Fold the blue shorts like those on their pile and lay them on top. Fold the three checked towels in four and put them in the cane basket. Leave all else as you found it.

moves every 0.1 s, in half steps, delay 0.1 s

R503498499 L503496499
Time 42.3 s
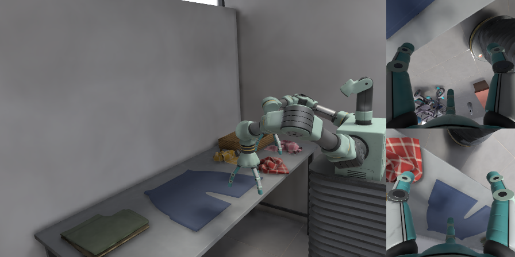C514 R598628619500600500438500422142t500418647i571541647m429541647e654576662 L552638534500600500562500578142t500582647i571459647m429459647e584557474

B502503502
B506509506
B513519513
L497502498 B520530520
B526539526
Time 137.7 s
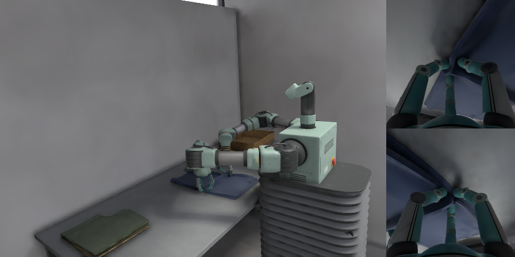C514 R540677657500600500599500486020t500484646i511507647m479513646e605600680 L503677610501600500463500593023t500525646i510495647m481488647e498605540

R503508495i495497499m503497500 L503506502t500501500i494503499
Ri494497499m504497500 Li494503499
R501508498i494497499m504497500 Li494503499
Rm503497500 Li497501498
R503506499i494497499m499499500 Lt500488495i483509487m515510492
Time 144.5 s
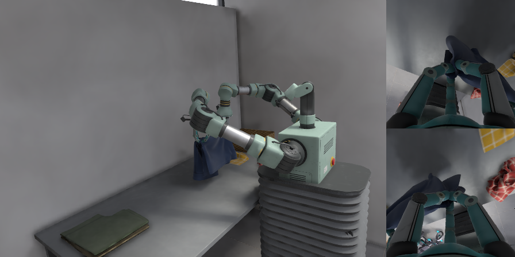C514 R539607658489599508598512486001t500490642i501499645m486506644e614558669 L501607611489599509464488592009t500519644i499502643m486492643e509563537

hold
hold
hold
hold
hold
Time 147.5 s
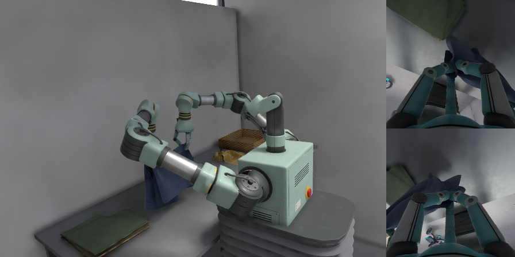C514 R478607582489599508598512487001t500491642i501499645m486506644e553558594 L441608534489599509462488592009t500519644i499502643m486492643e450563460

B500575501
B500573502
B500570502
B499566502
B499562501
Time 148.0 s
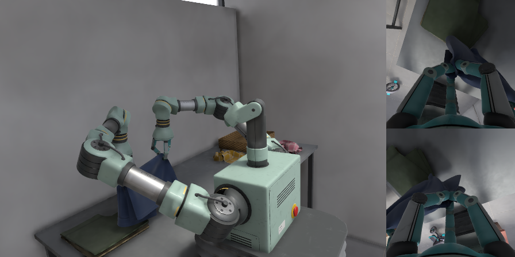C514 R455607553489599508599512488001t500491642i501499645m486506644e530558566 L419608505489599509462488592009t500519644i499502643m486492643e428563431

B500557501
B500551501
B500546501
B499540501
B500534501
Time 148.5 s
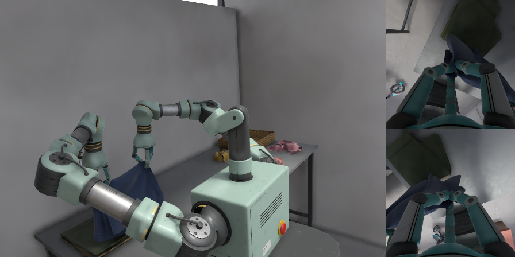C514 R440607533489599508599512488001t500491642i501499645m486506644e515558546 L404608485489599509462488592009t500519644i499502643m486492643e413563411

B500526501
B500520501
B500512500
B500506500
hold
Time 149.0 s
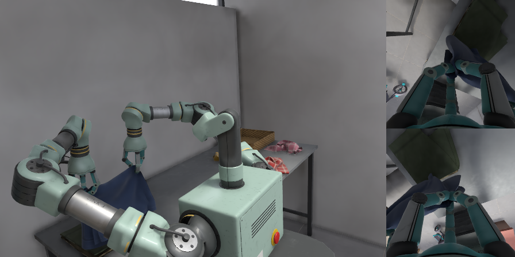C514 R434607525489599508599512488001t500490642i501499645m486506644e509558539 L398608477489599509461488591009t500519644i499502643m486492643e408563403

hold
hold
hold
hold
hold
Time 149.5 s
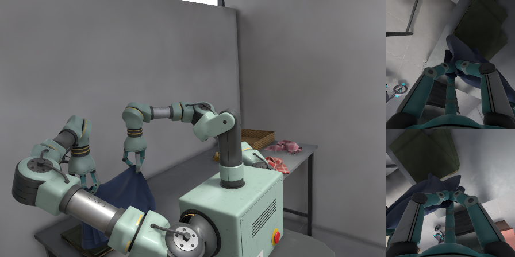C514 R434607525489599508599512488001t500491642i501499645m486506644e509558538 L398607477489599508461488591009t500519644i499502643m486492643e408563403

hold
hold
hold
hold
hold
hold
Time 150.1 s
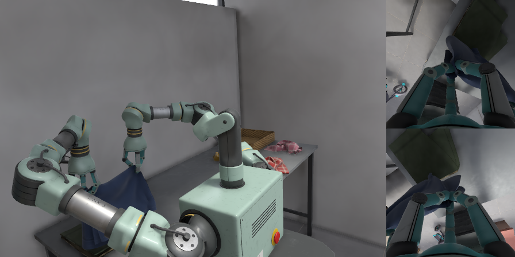C514 R434607525489599508599512488001t500491642i501499645m486506644e509558538 L398607477489599508461488591009t500519644i499502643m486492643e408563403

hold
hold
hold
hold
hold
hold
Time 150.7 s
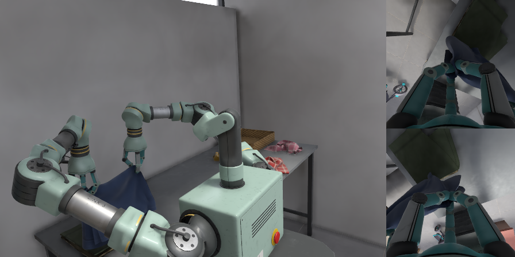C514 R434607525489599508599512488001t500491642i501499645m486506644e509558538 L398607477489599508461488591009t500519644i499502643m486492643e408563403

hold
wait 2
R499496502502500501500 L499496502501500503500
R496494507502500504500 L493494507502500504500
R489492514506500506500 L487492513506500506500
R484490518506500509500 L481490519506500509500
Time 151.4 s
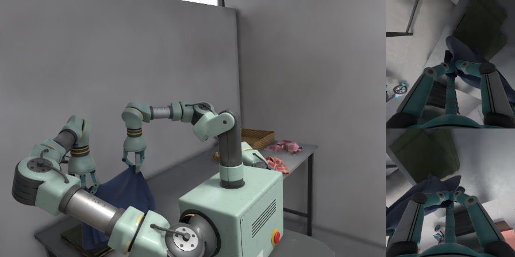C514 R434607526488599509599513488001t500490642i501499645m486506644e509558538 L398607478488599509462487591009t500519644i499502643m486492643e408563404

R478488524510502511500 L475488525510502511500
R473486528510502514500 L470486529510502514500
R468486532513502517500 L466484535511502516500
R465484537513502517500 L461484539513500517500
R462486538514500518500 L459484543514500518500
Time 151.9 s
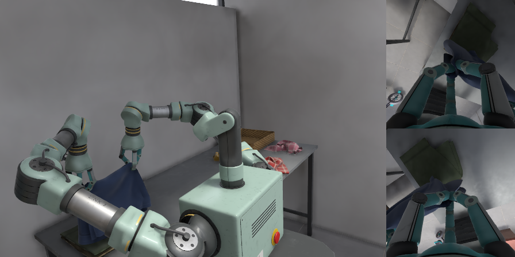C514 R428605532480597515597522489001t500490642i501499645m486506644e508558538 L391605484480597515464478591009t500519644i499502643m486492643e408563406

R461486539514500518500 L457486542516502520500
R461488539516500520500 L458488540515502521500
R461488539516502520500 L458488540515502521500
R462490538516502520500 L459490538516502520500
R462492538516502520500 L459490538516502520500
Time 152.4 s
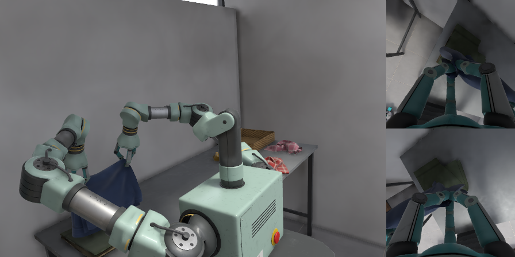C514 R419603540468592525593535491001t500490642i501499645m486506644e507560538 L382603493468591525468465588009t500519644i499502643m486492643e408565410

R462494538515502521500 L459494538514502518500
R462494538515502521500 L459496538513500520500
R462496538514502518500 L462496538514500518500
R464496539514500518500 L462498538514500518500
R463500536514500518500 L462498538514500518500m533518473
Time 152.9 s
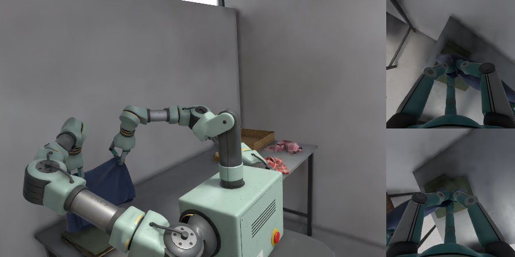C514 R411602548457584534588547494001t500490642i501499645m486506644e505563539 L373602501457584534474453584009t500519644i499502643m486493643e407568413

R463500536514500518500 L462500535514500518500
R463500536513500517500 L463500536514500518500
R466502535513500517500 L463502536514500518500
R464504534514500516500 L464502534513500517500
R466504535515500517500 L464504534513500517500
